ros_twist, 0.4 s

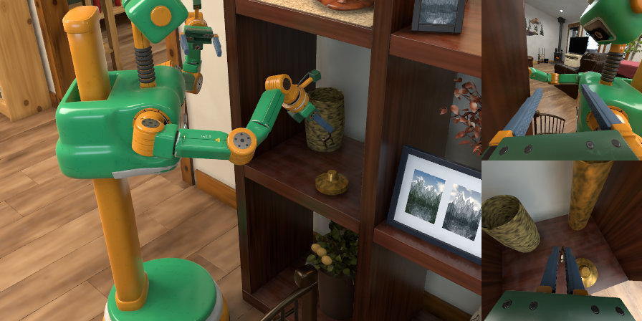R 524 54 755, 59 34 -73, 41 -91 -8, 12. L 187 156 953, 17 -98 -7, -97 -18 18, 80. Camera 328 -1402 1549, -3 85 -52, 100 0 -5

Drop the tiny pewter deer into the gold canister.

right_twist: {linear: {x: 0.061, y: -0.016, z: 0.089}, angular: {x: 0.17, y: -0.53, z: 0.26}}
right_gripper: {position: 0.008}
left_twist: {linear: {x: 0.000, y: 0.000, z: 0.000}, angular: {x: 0.00, y: 0.00, z: 0.00}}
left_gripper: {position: 0.080}
